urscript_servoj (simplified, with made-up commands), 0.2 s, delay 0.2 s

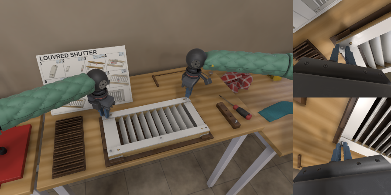R joints 97 49 -97 110 -87 87 -157, 740 -215 85, 0 0 -100, -61 79 0, 10. L joints 103 48 -108 109 95 -80 -163, 744 214 62, 0 0 -100, -68 -74 0, 20. Torso joints 597. Base. Camera 139 193 736, 68 -21 -70, -29 -96 1
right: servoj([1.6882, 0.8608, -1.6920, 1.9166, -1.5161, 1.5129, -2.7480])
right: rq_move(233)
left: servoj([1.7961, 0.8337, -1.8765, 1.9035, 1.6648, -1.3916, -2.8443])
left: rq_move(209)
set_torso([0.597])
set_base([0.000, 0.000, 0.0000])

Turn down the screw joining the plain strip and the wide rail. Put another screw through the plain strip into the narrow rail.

right: servoj([1.6822, 0.8607, -1.7141, 1.9159, -1.5287, 1.4892, -2.7491])
right: rq_move(255)
left: servoj([1.8102, 0.8350, -1.8939, 1.9071, 1.6717, -1.3725, -2.3544])
set_base([0.000, 0.000, -0.0001])
